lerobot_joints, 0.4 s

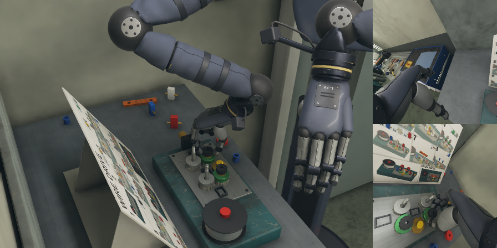R joints 59 49 -124 131 41 -103 -167, 225 -293 974, 0 0 -100, -5 -100 0, 23, tips 15 27 124, 24 66 125, 6 65 125, -10 40 66, -21 39 60. L joints 94 7 -94 101 -123 89 -85, 502 -78 1239, 0 0 -100, -100 0 0, 96, tips 15 12 123, 21 -106 124, 4 -106 125, -13 -107 122, -28 -104 102. Torso joints 931. Camera 1074 -126 1739, -76 -20 -62, -26 97 0
{"right_j1.pos": 58.9, "right_j2.pos": 49.4, "right_j3.pos": -123.7, "right_j4.pos": 131.0, "right_j5.pos": 41.1, "right_j6.pos": -103.2, "right_j7.pos": -166.9, "right_grip.pos": 24, "right_thumb_x.pos": 15.4, "right_thumb_y.pos": 27.5, "right_thumb_z.pos": 124.2, "right_index_x.pos": 23.7, "right_index_y.pos": 65.7, "right_index_z.pos": 125.2, "right_middle_x.pos": 5.9, "right_middle_y.pos": 64.9, "right_middle_z.pos": 125.2, "right_ring_x.pos": -10.1, "right_ring_y.pos": 40.0, "right_ring_z.pos": 66.0, "right_little_x.pos": -21.2, "right_little_y.pos": 39.4, "right_little_z.pos": 59.8, "left_j1.pos": 94.2, "left_j2.pos": 7.3, "left_j3.pos": -93.7, "left_j4.pos": 101.4, "left_j5.pos": -123.5, "left_j6.pos": 89.2, "left_j7.pos": -84.5, "left_grip.pos": 100, "left_thumb_x.pos": 15.0, "left_thumb_y.pos": 12.0, "left_thumb_z.pos": 123.1, "left_index_x.pos": 21.1, "left_index_y.pos": -105.6, "left_index_z.pos": 124.2, "left_middle_x.pos": 4.0, "left_middle_y.pos": -106.2, "left_middle_z.pos": 125.3, "left_ring_x.pos": -12.6, "left_ring_y.pos": -106.9, "left_ring_z.pos": 121.5, "left_little_x.pos": -28.2, "left_little_y.pos": -104.4, "left_little_z.pos": 102.2, "t1.pos": 931.0}

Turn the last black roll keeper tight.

{"right_j1.pos": 54.1, "right_j2.pos": 55.9, "right_j3.pos": -105.4, "right_j4.pos": 121.6, "right_j5.pos": 68.8, "right_j6.pos": -94.9, "right_j7.pos": -143.5, "right_grip.pos": 6, "right_thumb_x.pos": 17.9, "right_thumb_y.pos": 44.3, "right_thumb_z.pos": 119.2, "right_index_x.pos": 22.8, "right_index_y.pos": 58.5, "right_index_z.pos": 122.8, "right_middle_x.pos": 5.9, "right_middle_y.pos": 58.4, "right_middle_z.pos": 122.7, "right_ring_x.pos": -10.0, "right_ring_y.pos": 40.3, "right_ring_z.pos": 61.1, "right_little_x.pos": -20.1, "right_little_y.pos": 39.4, "right_little_z.pos": 56.4, "left_j1.pos": 94.2, "left_j2.pos": 7.2, "left_j3.pos": -93.7, "left_j4.pos": 101.5, "left_j5.pos": -123.5, "left_j6.pos": 89.3, "left_j7.pos": -84.4, "left_grip.pos": 100, "left_thumb_x.pos": 15.0, "left_thumb_y.pos": 12.0, "left_thumb_z.pos": 123.1, "left_index_x.pos": 21.1, "left_index_y.pos": -105.6, "left_index_z.pos": 124.2, "left_middle_x.pos": 4.0, "left_middle_y.pos": -106.2, "left_middle_z.pos": 125.3, "left_ring_x.pos": -12.6, "left_ring_y.pos": -106.9, "left_ring_z.pos": 121.5, "left_little_x.pos": -28.2, "left_little_y.pos": -104.4, "left_little_z.pos": 102.2, "t1.pos": 930.9}
